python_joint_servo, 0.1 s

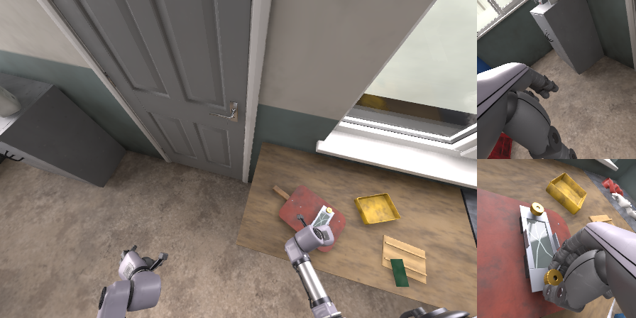R joints -28 0 95 -39 -75 106, 204 -374 58, -1 1 -100, -6 -100 -1, 17, tips 16 30 124, 22 64 124, 5 62 124, -11 40 60, -27 37 55. L joints -32 26 130 164 75 -107, 293 325 179, 12 2 -99, -61 -79 -9, 96, tips 15 12 123, 26 -105 124, 5 -106 125, -16 -106 122, -40 -102 103. Torso joints 659. Base. Head -15 63. Camera 221 -16 953, 44 -12 -89, -26 -97 0
right.servo_j([-0.481, -0.007, 1.666, -0.673, -1.303, 1.847])
right.gripper.move(0.017)
right.move_thumb(0.016, 0.030, 0.124)
right.move_index(0.022, 0.064, 0.124)
right.move_middle(0.005, 0.062, 0.124)
right.move_ring(-0.011, 0.040, 0.060)
right.move_little(-0.027, 0.037, 0.055)
left.servo_j([-0.552, 0.452, 2.261, 2.861, 1.316, -1.865])
left.gripper.move(0.096)
left.move_thumb(0.015, 0.012, 0.123)
left.move_index(0.026, -0.105, 0.124)
left.move_middle(0.005, -0.106, 0.125)
left.move_ring(-0.016, -0.106, 0.122)
left.move_little(-0.040, -0.102, 0.103)
torso.move(0.659)
base.move(0.000, 0.000, 0.000)
head.move(-0.261, 1.099)

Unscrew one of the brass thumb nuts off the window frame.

right.servo_j([-0.615, 0.051, 1.707, -0.696, -0.938, 1.545])
right.gripper.move(0.003)
right.move_thumb(0.017, 0.049, 0.118)
right.move_index(0.021, 0.055, 0.122)
right.move_middle(0.005, 0.053, 0.121)
right.move_ring(-0.011, 0.041, 0.058)
right.move_little(-0.027, 0.037, 0.054)
left.servo_j([-0.552, 0.452, 2.262, 2.860, 1.317, -1.865])
base.move(0.000, 0.000, 0.001)
